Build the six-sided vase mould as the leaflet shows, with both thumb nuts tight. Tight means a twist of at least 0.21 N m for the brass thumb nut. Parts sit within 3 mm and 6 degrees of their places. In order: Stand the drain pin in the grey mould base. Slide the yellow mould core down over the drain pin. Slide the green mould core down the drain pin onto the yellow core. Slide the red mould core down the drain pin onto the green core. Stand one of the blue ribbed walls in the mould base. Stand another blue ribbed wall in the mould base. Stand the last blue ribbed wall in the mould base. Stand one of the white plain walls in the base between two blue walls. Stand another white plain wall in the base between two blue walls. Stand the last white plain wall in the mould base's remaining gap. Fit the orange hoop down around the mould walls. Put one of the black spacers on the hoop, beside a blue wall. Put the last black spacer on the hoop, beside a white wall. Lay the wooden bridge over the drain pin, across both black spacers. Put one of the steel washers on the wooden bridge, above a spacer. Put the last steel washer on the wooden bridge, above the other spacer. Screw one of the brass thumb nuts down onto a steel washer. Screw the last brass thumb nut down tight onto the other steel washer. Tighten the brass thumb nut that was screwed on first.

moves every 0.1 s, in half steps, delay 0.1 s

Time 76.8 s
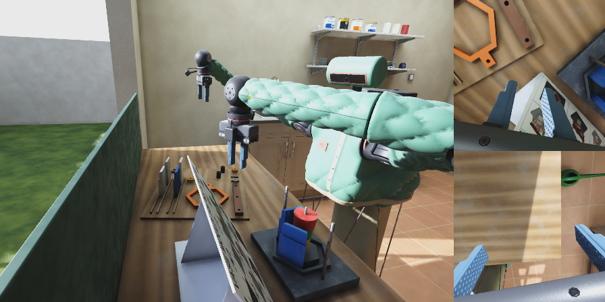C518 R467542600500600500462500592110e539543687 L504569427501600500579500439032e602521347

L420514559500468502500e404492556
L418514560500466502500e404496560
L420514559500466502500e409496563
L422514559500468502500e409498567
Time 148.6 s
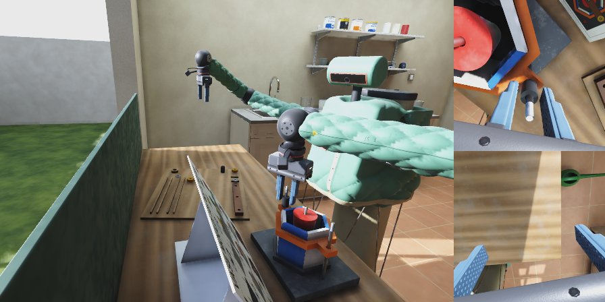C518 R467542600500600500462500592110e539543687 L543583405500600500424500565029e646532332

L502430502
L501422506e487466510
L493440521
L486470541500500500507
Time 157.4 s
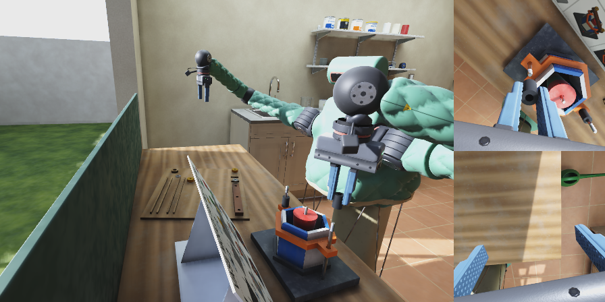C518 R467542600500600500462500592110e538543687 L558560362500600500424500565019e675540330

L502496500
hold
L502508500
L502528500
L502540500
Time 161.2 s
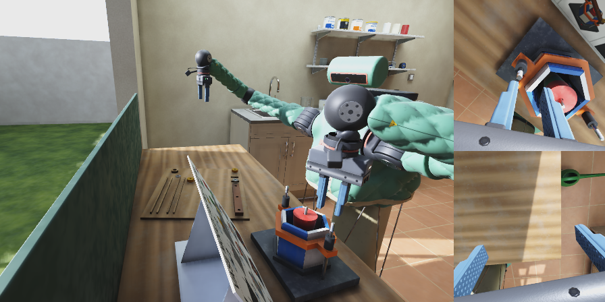C518 R467542600500600500462500592110e538543687 L553568370500600500436500577034e672540330

L476500554500536500500
L476502554500538500500
L474500555500538500500e448474502
L476500552500538500500e448474504
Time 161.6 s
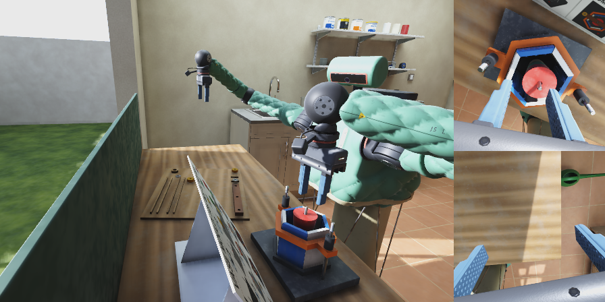C518 R467542600500600500462500592110e538543687 L547568382500600500460500592044e662536330

L476500554500538500500e446482503
L476500554502538500500e444480505
L474500555502538500500
L476500552500536502500
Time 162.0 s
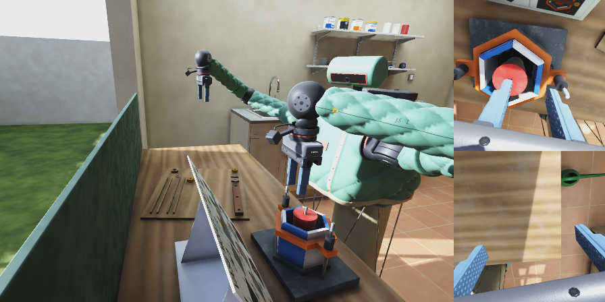C518 R467542600500600500462500592110e539543687 L542569393501600500485500599044e651531332

L476502552500538502500
L476502552500538500500
L476504554500538500500
L476506552502538502500e441486513
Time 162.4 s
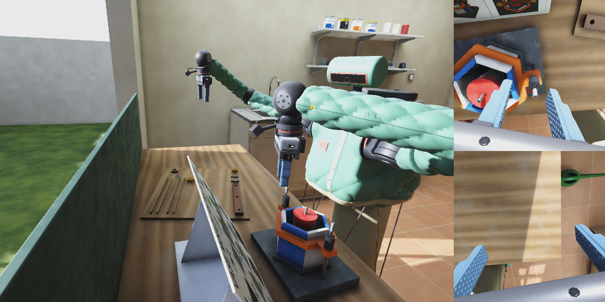C518 R467542600500600500462500592110e539543687 L536570406500600500518500598044e639528333

L478510550502538502500
L478514550500538500500
L478518552500538500500
L477524548500536500500
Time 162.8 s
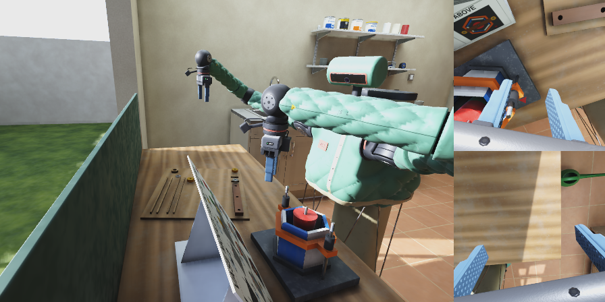C518 R467542600500600500462500592110e538543687 L531573417500600500542500591044e628527336

L479526546500536500500e441504513
L481530546500538502500e444504515
L481530546502538502500e446506515
L479532546502538500500
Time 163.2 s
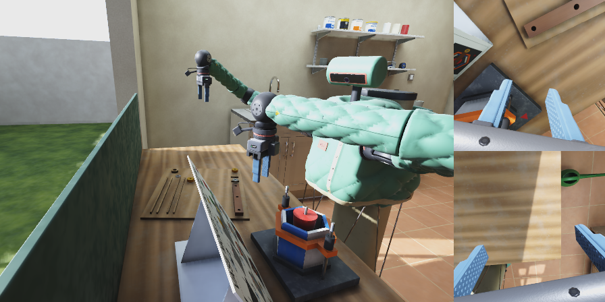C518 R467542600500600500462500592110e539543687 L525581428500600500569499572044e617527339

L479530546500538500500
L481530546500536502500
L481530546500536502500
L479532546500538500500
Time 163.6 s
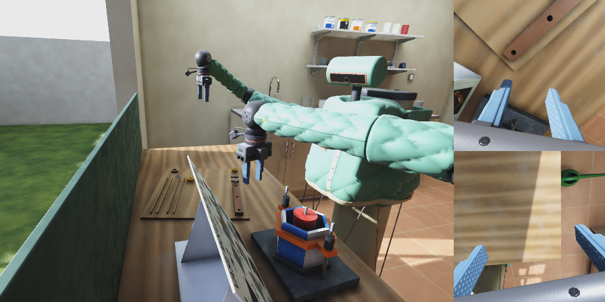C518 R467542600500600500462500592110e539543687 L521587437500600500585500553044e605530343

L479532546500538500500e437514526
L479532546500538500500e441512526
L479530546500538502500e442516528
L481530546502538502500e446518527
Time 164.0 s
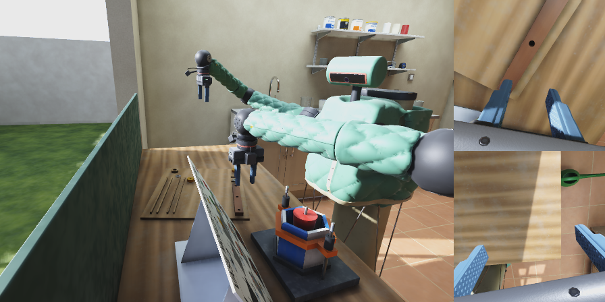C518 R467542600500600500462500592110e539543687 L515595448500600500597500526044e593532349

L482528541502536500500e446524527
L483524535500530500500e451522524
L490516526500520502500e465514520
L498506512500510502500
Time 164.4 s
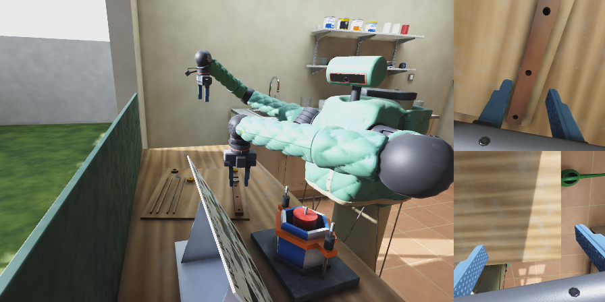C518 R466542600500600500462500592110e538543687 L512601456501600500600499504044e584535353

hold
hold
hold
L502520498
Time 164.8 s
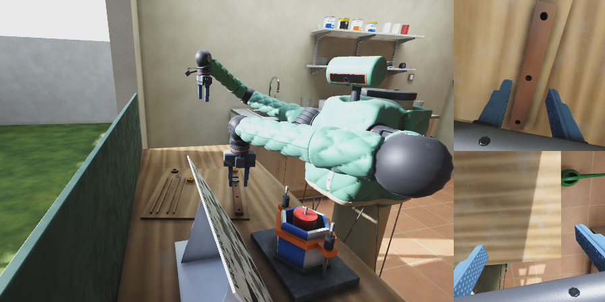C518 R467542600500600500462500592110e538543687 L512601456500600500600500502044e584535353

L502542498
L502550498
L502546498500498500500
L502538498
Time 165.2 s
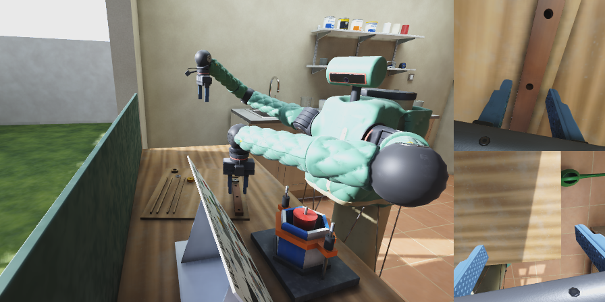C518 R467542600500600500462500592110e538543687 L511612456500600500600500503044e583541353

L502524500e490512504
L504510499
hold
hold
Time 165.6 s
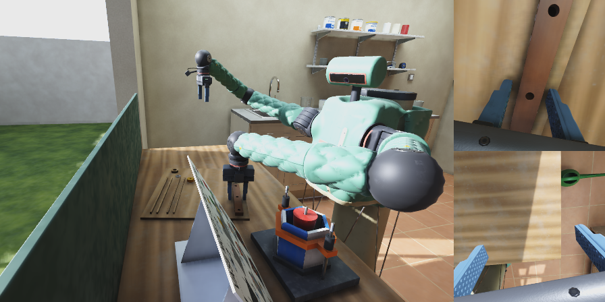C518 R467542600500600500462500592110e539543687 L511615456500600500600500503044e582542353

L502498500500500500460
L502498500500500500460
L502496500500500500460
L502496500500500500469
L502494500
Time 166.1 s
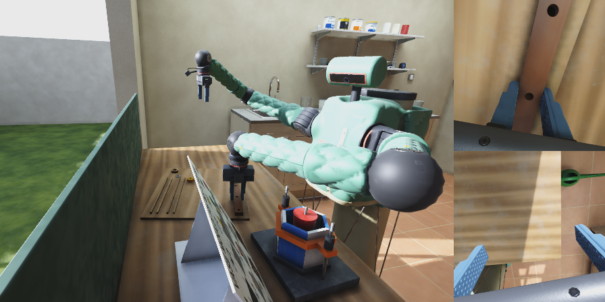C518 R467542600500600500462500592110e538543687 L511615456500600500600500503027e582542353

L504478497
L504462497
L502458500
L502462500
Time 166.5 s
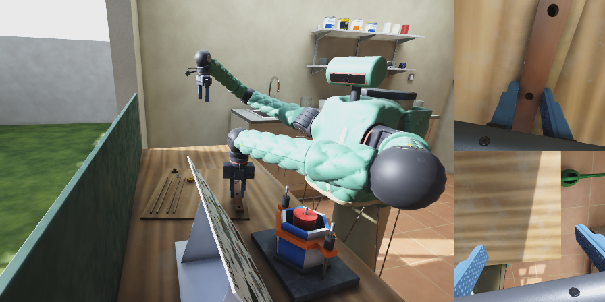C518 R467542600500600500462500592110e539543687 L511610456500600500600500503027e583540353

L502476500
hold
hold
hold
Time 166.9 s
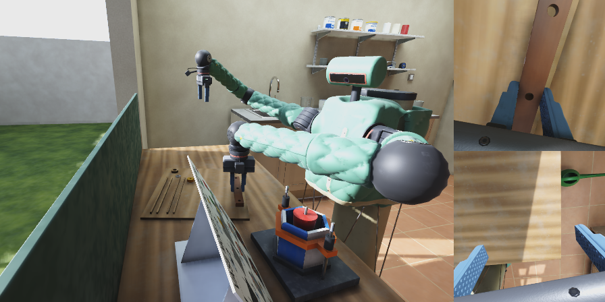C518 R467542600500600500462500592110e538543687 L511606456501600500600499503027e583539353

hold
L508480487
L516460473500496500500e522484488
L522442460500492500500e538474482
L526430449500492500500e547476478
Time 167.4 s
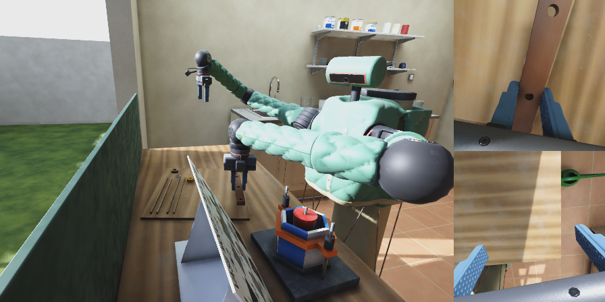C518 R467542600500600500462500592110e539543687 L513601452500600500600500505027e589535350

L529422443500492500500e555478475
L531418442500492500500e557476477
L531418442500492500500e557476479
L531422440500490500500e556480481
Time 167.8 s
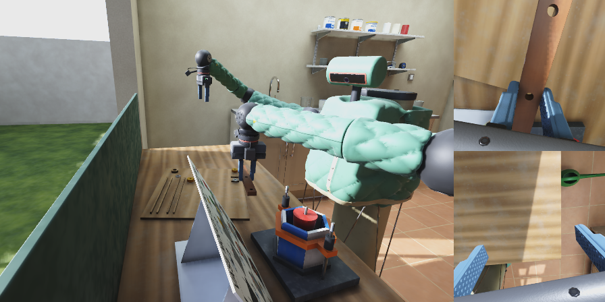C518 R467542600500600500462500592110e539543687 L519584440500600500599500511027e604529344

L534428432500490500500e560486480
L537442425500492500500e565496477
L541458416500492500500e571508475
L545476412500490500500e577516474
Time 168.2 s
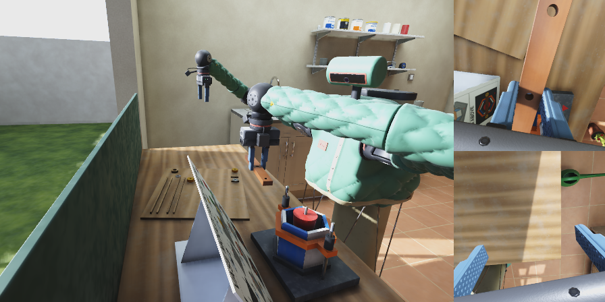C518 R467542600500600500462500592110e539543687 L527569422500600501598500519027e621528338

L548486407500490498500e579520475
L548492409500490498500
L546494410500492500500
L544496408500492500500
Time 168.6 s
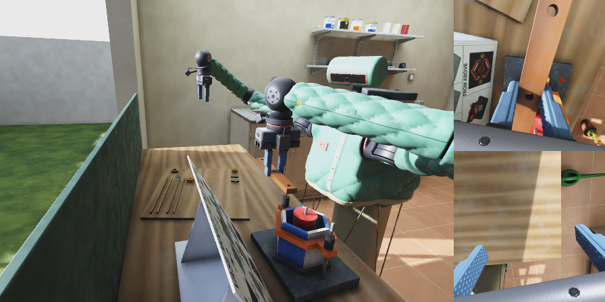C518 R467542600500600500462500592110e539543687 L537567402500600501597500526027e640533332

L544496410498490500500e571524489
L542494420498492500500e564518492
L533494438500494500500e546516495
L522496458500496500500
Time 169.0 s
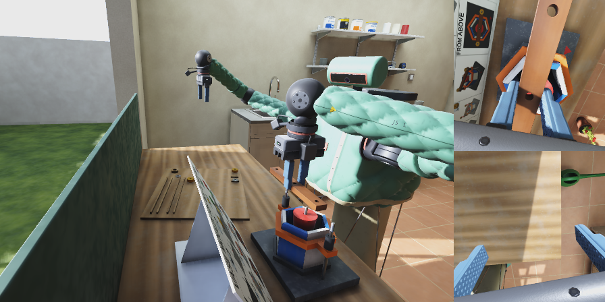C518 R467542600500600500462500592110e539543687 L545567385500600501595500532027e656538330

L511498480
hold
L502496500
hold
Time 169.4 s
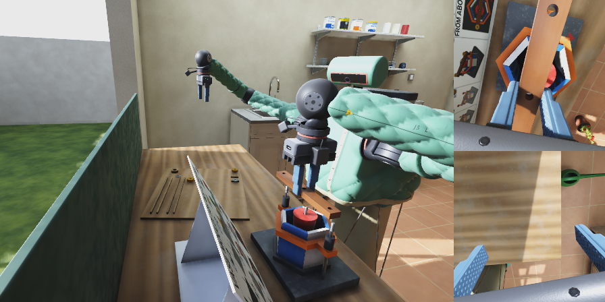C518 R467542600500600500462500592110e539543687 L546567382500600501595500533027e658539330

hold
hold
L512508502
L519516505
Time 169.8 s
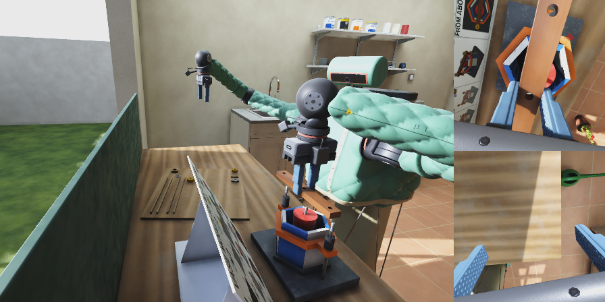C518 R467542600500600500462500592110e539543687 L547567382500600501595500533027e659540330

L521520505
L517518505
L511516504
L504512501
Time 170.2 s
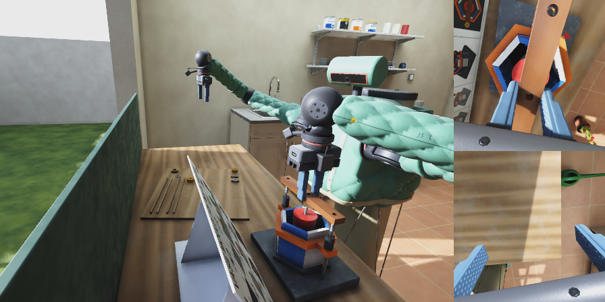C518 R467542600500600500462500592110e539543687 L550572384500600501595500533027e662542329

L502510500
L502512500
L504524499
L504534499
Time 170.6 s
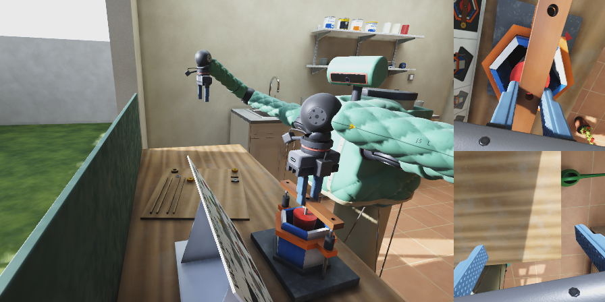C518 R467542600500600500462500592110e539543687 L550576384500600501595500533027e662543329

L502534500
L502524500
L502510500
L504502499
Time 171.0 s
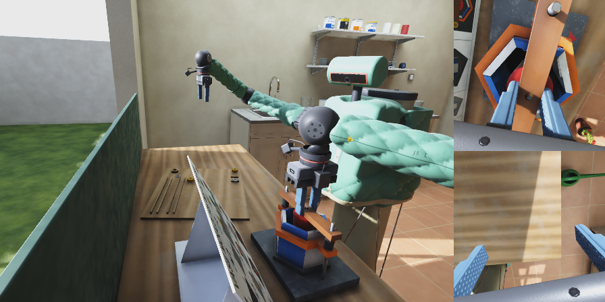C518 R467542600500600500462500592110e539543687 L550582383500600500595500533027e663545329

hold
L502498500
L502498500502500500515
L502498500500500500510
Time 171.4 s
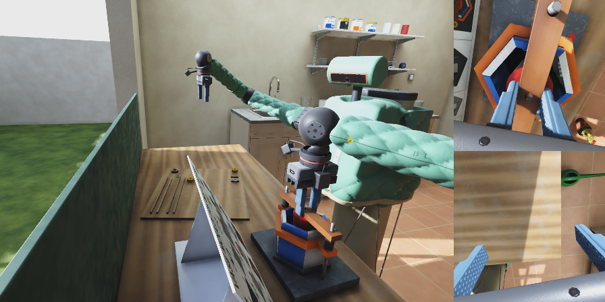C518 R467542600500600500462500592110e539543687 L550582383500600501594500533038e663546329

hold
hold
L502494500
L502476500e492486501
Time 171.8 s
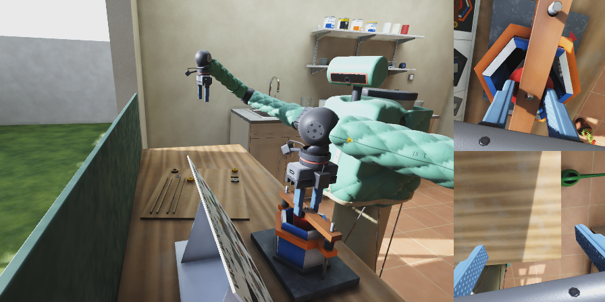C518 R467542600500600500462500592110e539543687 L550581383500600500595500533037e662545329

L502454502
L499438508500498500500
L495438519502496500500
L487460545500488500500
